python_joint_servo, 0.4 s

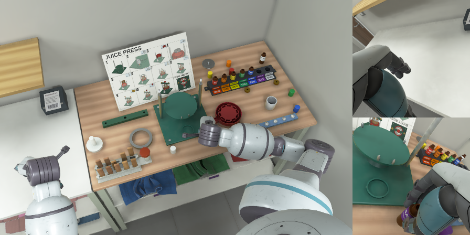R joints -20 48 18 132 14 -104 87, 358 -554 83, 0 0 -100, 25 -97 0, 19, tips 21 38 153, 33 77 155, 9 79 154. L joints 69 13 -48 86 27 -94 45, 808 -33 290, 0 0 -100, -100 0 0, 119, tips 21 13 152, 30 -130 154, 6 -130 154. Torso joints 568. Base. Camera 157 163 1406, 23 -48 -84, -91 -41 -1
right.servo_j([-0.353, 0.832, 0.311, 2.304, 0.240, -1.822, 1.516])
right.gripper.move(0.019)
right.move_thumb(0.021, 0.038, 0.153)
right.move_index(0.033, 0.077, 0.155)
right.move_middle(0.009, 0.079, 0.154)
left.servo_j([1.202, 0.221, -0.840, 1.493, 0.467, -1.638, 0.789])
left.gripper.move(0.119)
left.move_thumb(0.021, 0.013, 0.152)
left.move_index(0.030, -0.130, 0.154)
left.move_middle(0.006, -0.130, 0.154)
torso.move(0.568)
base.move(0.000, 0.000, 0.000)

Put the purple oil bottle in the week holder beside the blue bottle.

right.servo_j([-0.488, 0.837, 0.570, 2.203, 0.343, -1.675, 1.371])
right.gripper.move(0.004)
right.move_thumb(0.022, 0.050, 0.150)
right.move_index(0.033, 0.070, 0.153)
right.move_middle(0.008, 0.074, 0.152)
left.servo_j([1.204, 0.221, -0.840, 1.494, 0.467, -1.639, 0.789])
